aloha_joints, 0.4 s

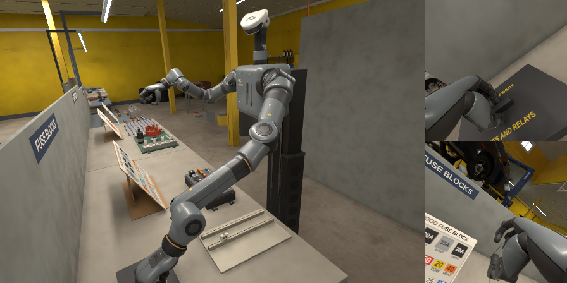R joints 23 61 -17 129 28 -72 52, 602 -246 433, 40 1 -92, 92 0 40, 13, tips 17 26 108, 26 67 109, 6 44 75, -13 41 67. L joints 35 48 -36 40 62 -28 6, 657 572 66, 6 1 -100, -96 -26 -6, 21, tips 17 -29 124, 25 -67 125, 6 -66 125, -13 -40 67. Torso joints 804. Base. Camera 587 1027 626, -24 -91 -33, -96 28 -6
[0.609, 0.844, -0.623, 0.699, 1.087, -0.496, 0.108, 0.22, 0.017, -0.029, 0.124, 0.025, -0.067, 0.125, 0.006, -0.066, 0.125, -0.013, -0.040, 0.067, 0.409, 1.069, -0.288, 2.255, 0.491, -1.253, 0.899, 0.14, 0.017, 0.026, 0.108, 0.026, 0.067, 0.109, 0.006, 0.044, 0.075, -0.013, 0.041, 0.067, 0.804, 0.000, 0.000, 0.000]

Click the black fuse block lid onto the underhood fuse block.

[0.614, 0.839, -0.624, 0.689, 1.091, -0.495, 0.099, 0.08, 0.017, -0.035, 0.124, 0.024, -0.060, 0.125, 0.006, -0.058, 0.125, -0.013, -0.040, 0.067, 0.409, 1.069, -0.288, 2.255, 0.491, -1.254, 0.899, 0.14, 0.017, 0.026, 0.108, 0.026, 0.067, 0.109, 0.006, 0.044, 0.075, -0.013, 0.041, 0.067, 0.804, 0.000, 0.000, 0.000]
